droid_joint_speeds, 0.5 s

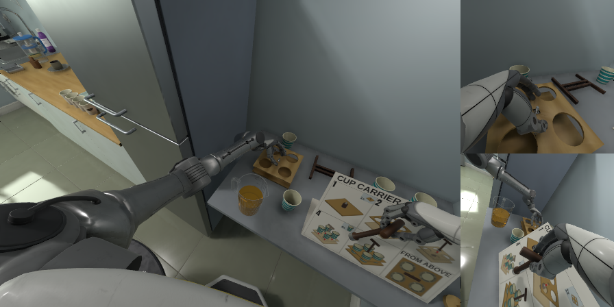R joints -6 34 21 140 71 -93 -12, 416 -355 262, 4 15 -99, 76 64 12, 9, tips 16 38 134, 25 62 135, 7 63 135, -11 46 60. L joints 46 7 -32 47 73 -38 1, 751 -48 73, -17 -65 -74, -94 32 -7, 55, tips 13 -15 134, 26 -87 135, 7 -87 136, -11 -44 71. Torso joints 873. Base. Head 17 49. Camera 127 21 769, 63 20 -75, 30 -95 0

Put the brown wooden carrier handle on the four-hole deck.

[0.37, -0.04, -0.29, -0.12, 0.28, 0.03, -0.27, 1.00, 0.000, 0.000, 0.000, 0.000, 0.000, 0.000, 0.000, 0.000, 0.000, 0.000, 0.000, 0.000, 0.00, 0.00, 0.00, 0.01, 0.00, 0.00, 0.01, 0.44, 0.000, 0.000, 0.000, 0.000, 0.000, 0.000, 0.000, 0.000, 0.000, 0.000, 0.000, 0.000, -0.001, 0.000, 0.000, 0.000, 0.00, 0.00]
